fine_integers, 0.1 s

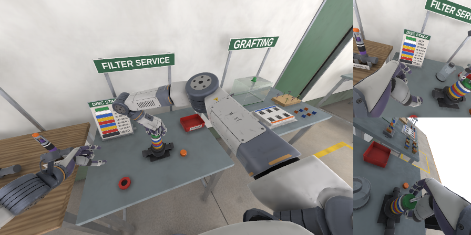R 559 -65 182, 0 0 -100, -35 -94 0, 49, tips 15 15 124, 24 79 125, 6 79 125, -10 40 66, -21 39 60. L 509 189 190, 25 -72 -64, -94 -33 0, 50, tips 15 -2 124, 15 -92 125, 6 -43 74, -10 -40 66, -22 -39 59. Base. Camera 130 -28 649, 71 -26 -65, -34 -94 0
55921,-6504,18161,-30897,5582,-1,4888,1521,1476,12438,2411,7875,12508,589,7852,12526,-961,4020,6567,-2138,3903,5989,50877,18868,19010,20211,-14288,9416,5010,1532,-236,12444,1500,-9151,12494,597,-4342,7424,-1014,-4001,6622,-2157,-3854,5937,0,0,0

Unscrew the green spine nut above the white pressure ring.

55852,-6489,18205,-31143,3975,4,3943,1522,2196,12389,2411,7478,12508,589,7454,12526,-961,4015,6499,-2116,3906,6000,50863,18838,19023,20211,-14291,9416,5010,1528,-228,12442,1540,-9146,12515,597,-4341,7490,-1019,-4010,6652,-2128,-3852,5937,0,-5,-1
